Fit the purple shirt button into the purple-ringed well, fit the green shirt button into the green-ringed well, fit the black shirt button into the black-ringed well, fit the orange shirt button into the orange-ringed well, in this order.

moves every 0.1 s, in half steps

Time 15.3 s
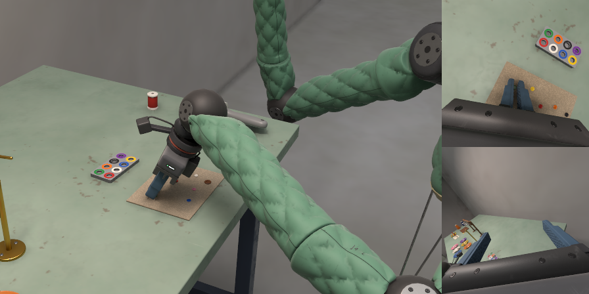C530 R481580616407518467470516594110e562689650 L474669495455589508517500598009e573644391

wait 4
L499490501
L492478506
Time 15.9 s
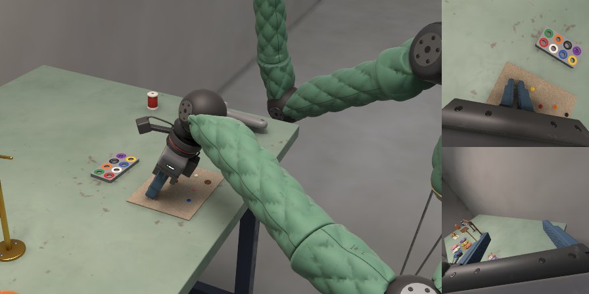C530 R481580616407518467470516594110e562689650 L473668495455589508517500598009e573644392

L476466516500502500500
L458462526500504503500
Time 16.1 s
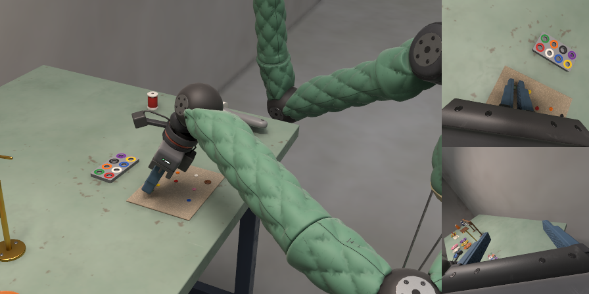C530 R481580616407518467470516594110e562689650 L471665496455589508518500598009e571642394

L440470539
L427478547500502503500
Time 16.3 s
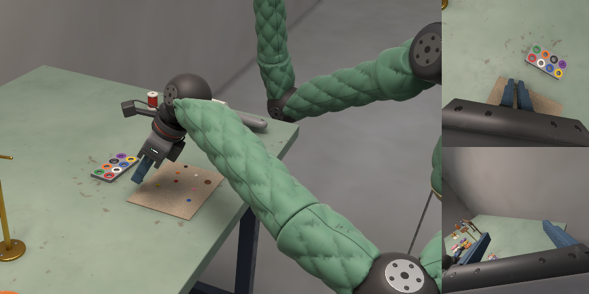C530 R482580616407518467470516594110e562689650 L464662500455589509519500598009e568639400

L422488550500504503500
L425498547502504504500
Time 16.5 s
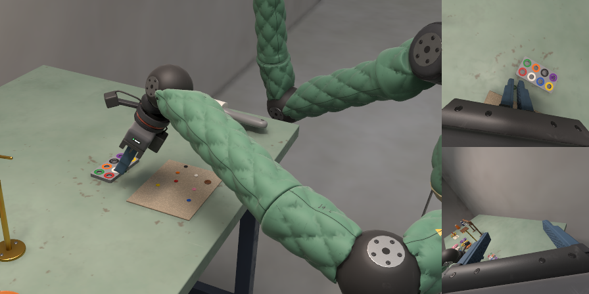C530 R481580616407518467470516594110e561689650 L455661506454589509521500598009e564636408

L434508540
L448514531502502504500
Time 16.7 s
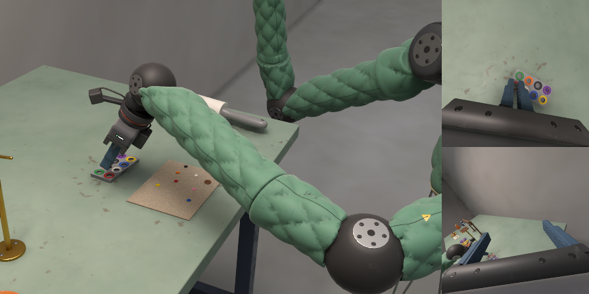C530 R481580616407518467470516594110e561689650 L447662510454588510522500598009e561635416

L468516519
L486514509
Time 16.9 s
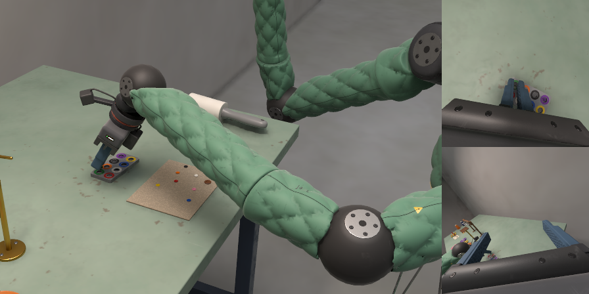C530 R481580616407518467470516594110e561689650 L443665513453588511522500598009e560636420

L497512503
L501510499
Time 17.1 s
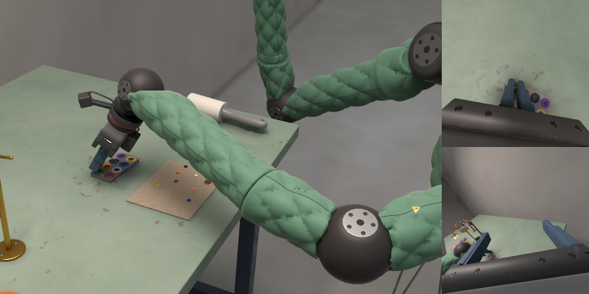C530 R481580616407518467470516594110e561689650 L442666513453588511522500598009e560637421

hold
hold
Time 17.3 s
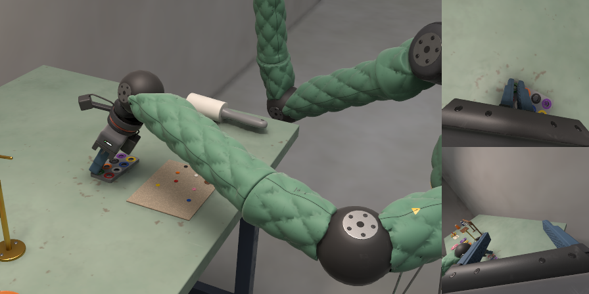C530 R482580616407518467470516594110e561689650 L442667513453587511522500598009e560637421

L503496500
hold
L503496500500502500510
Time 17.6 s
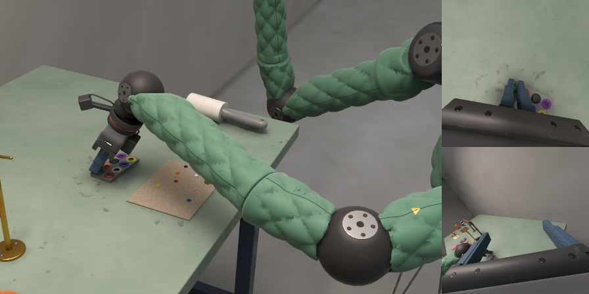C530 R481580616407518467470516594110e561689650 L442667513453587511522500598009e560637421

hold
hold
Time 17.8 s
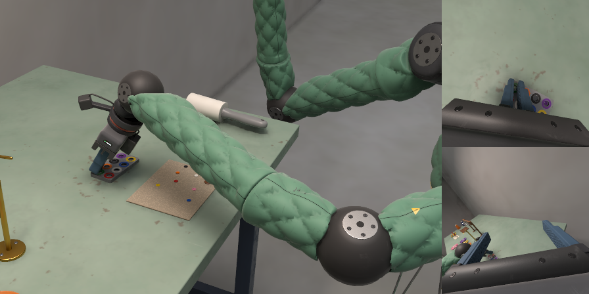C530 R481580616407518467470516594110e561689650 L442667513453587511523500597009e560637421

hold
hold
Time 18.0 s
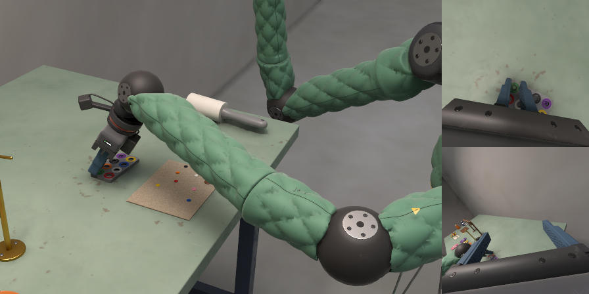C530 R481580616407518467470516594110e561689650 L442667513453587511523500597019e560637421

hold
hold
hold
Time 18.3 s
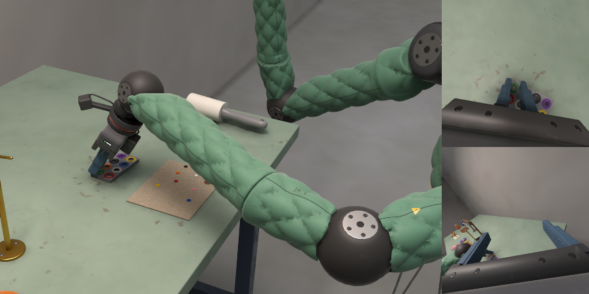C530 R481580616407518467470516594110e561689650 L442667513453587511523500597019e560637421

L508486500
L516476501
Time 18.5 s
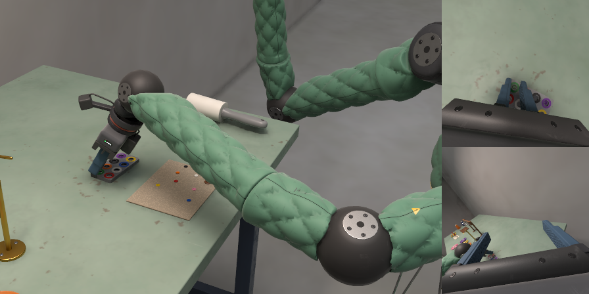C530 R481580616407518467470516594110e561689650 L443667513453588511523500597019e560637421

L536468506500502500500
L555468512499504499500
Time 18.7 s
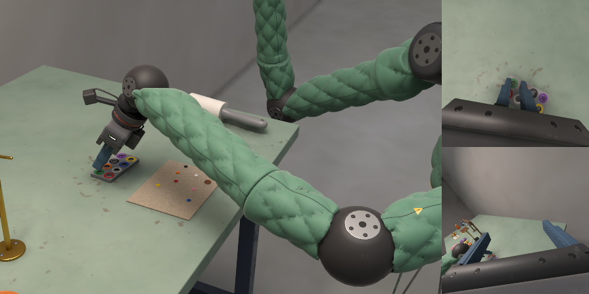C530 R481580616407518467470516594110e561689650 L446663514453587512523500597019e560636419

L572474514499504499500
L585480518500504497500
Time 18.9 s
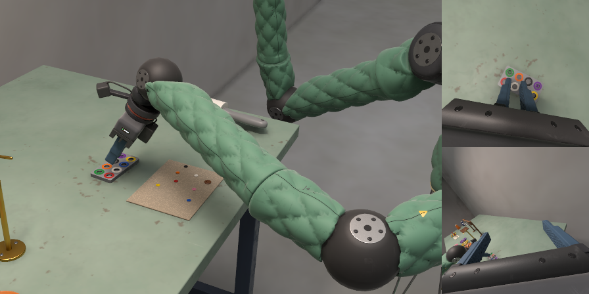C530 R482580616407518467470516594110e561689650 L451661515453588512525500597019e561635415

L594488521500506497500e508520483
L595496519500506497500
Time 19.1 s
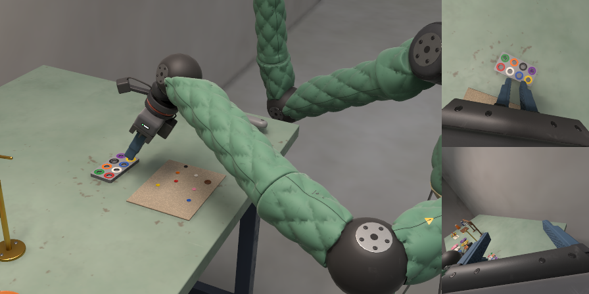C530 R482580616407518467470516594110e562689650 L464660518454588513527500596019e563637412

L592504519500504497500
L592508519498504496500
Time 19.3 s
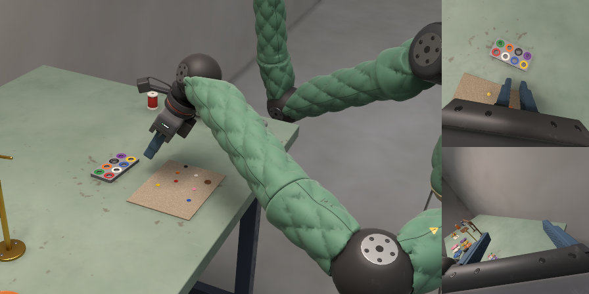C530 R481580616407518467470516594110e561689650 L473660520455588513528500596019e564639409

L581512517498504496500
L564516514500504497500
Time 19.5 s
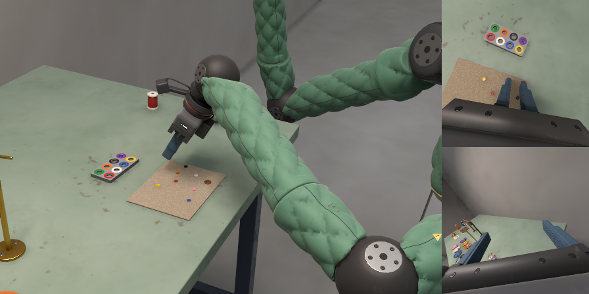C530 R482580616407518467470516594110e561689650 L482662522456589513530500595019e565640407

L540518508500504497500
L521516504
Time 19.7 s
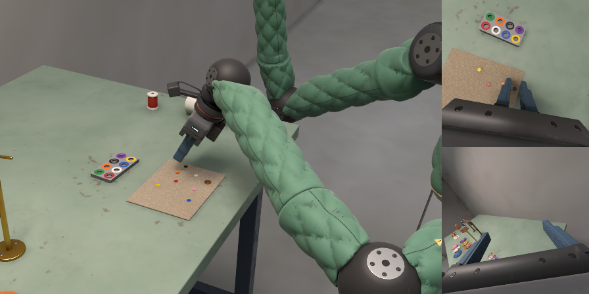C530 R482580616407518467470516594110e561689650 L487664523457589514531500595019e566642406

L510508501
hold
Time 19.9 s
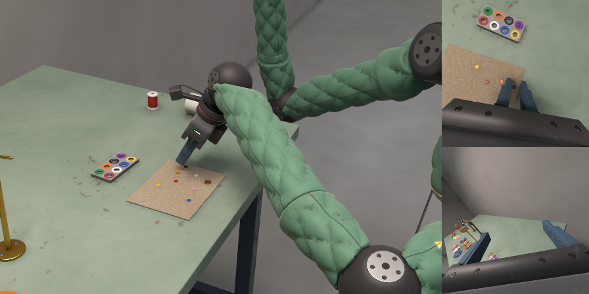C530 R481580616407518467470516594110e561689650 L488665524458589514532500595019e566643406

hold
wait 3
L501504501
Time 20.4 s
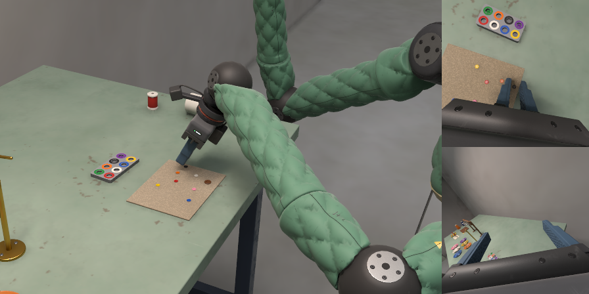C530 R481580616407518467470516594110e561689650 L488665524458590514532500595019e566643406

L501512501
L503514500
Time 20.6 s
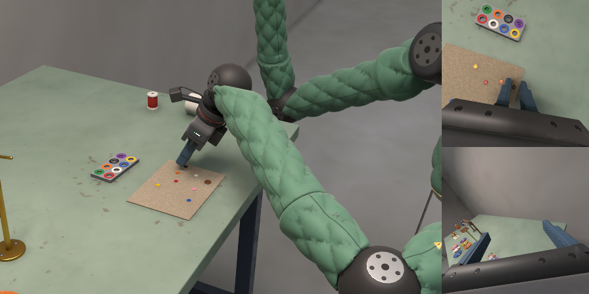C530 R481580616407518467470516594110e561689650 L488667524458590514532500595019e566644406

L501510499
L503506500
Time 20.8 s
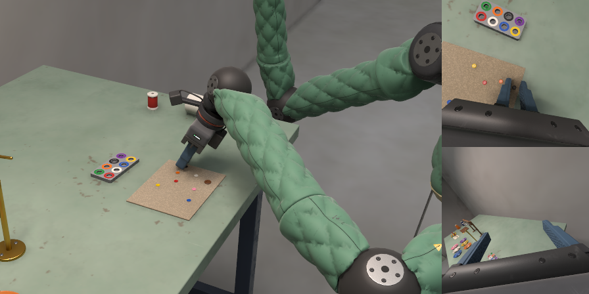C530 R481580616407518467470516594110e561689650 L488669524458590514532500595019e566645406

L503502500
hold
L503500500500502500497
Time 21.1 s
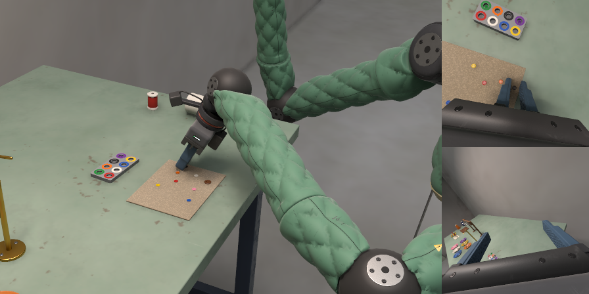C530 R482580616407518467470516594110e561689650 L488669524458589514531500595019e566645406

L503500500500502500496
hold
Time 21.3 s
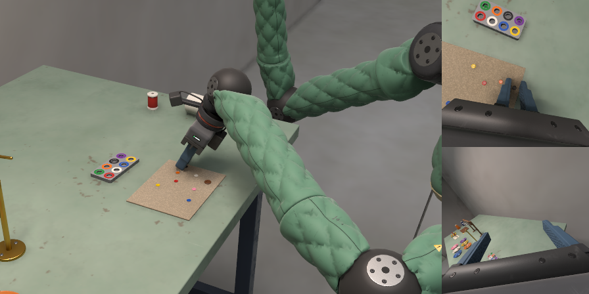C530 R482580616407518467470516594110e562689650 L488669524458589514532500595019e567645406

hold
L501500499500500500497
